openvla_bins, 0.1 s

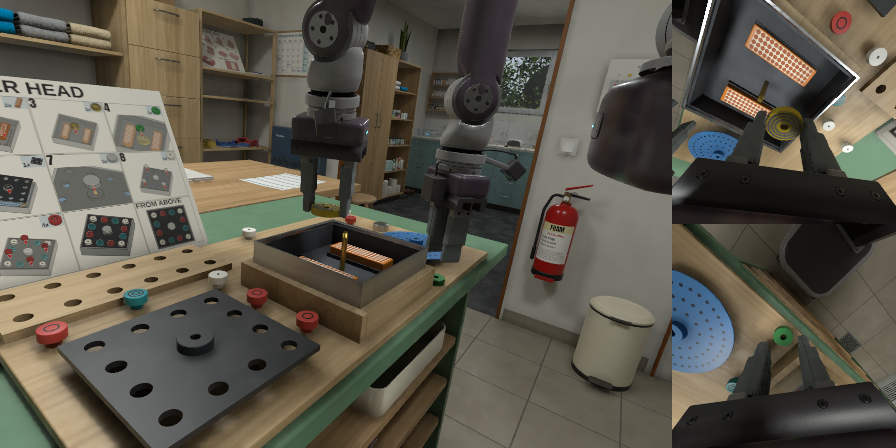R 166 39 596, -10 95 28, 29 30 -91, 35. L -13 -29 552, -6 90 43, -97 -15 19, 43. Base. Camera 262, 9 -95 -28

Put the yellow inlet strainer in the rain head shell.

128 128 128 128 128 128 95 134 131 124 128 132 129 84 128 128 128
